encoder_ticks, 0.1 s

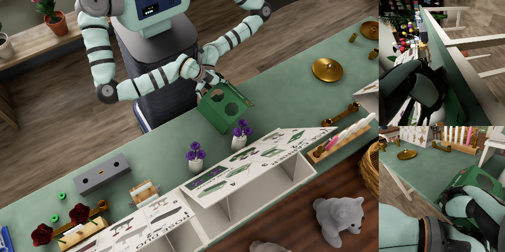R joints 55 29 -68 110 66 -62 102, 344 106 951, -44 54 -72, 89 37 -26, 0, tips 28 65 80, 24 93 102, 4 34 53. L joints 39 43 -78 120 0 -57 32, 391 40 873, 74 5 -68, -16 98 -9, 0, tips 18 -37 68, 14 -43 105, 5 -36 62. Torso joints 316. Base. Camera 969 -357 1962, -42 22 -88, 50 87 -2
2679,2376,1279,3300,2798,1340,3208,0,28,65,80,24,93,102,4,34,53,2491,2539,1157,3411,2043,1403,2411,0,18,-37,68,14,-43,105,5,-36,62,316,0,0,2048

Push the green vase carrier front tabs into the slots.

2726,2366,1260,3299,2828,1258,3258,0,28,65,80,24,92,102,4,34,53,2494,2536,1155,3401,2047,1407,2411,0,18,-38,68,15,-38,103,5,-38,63,316,0,0,2048
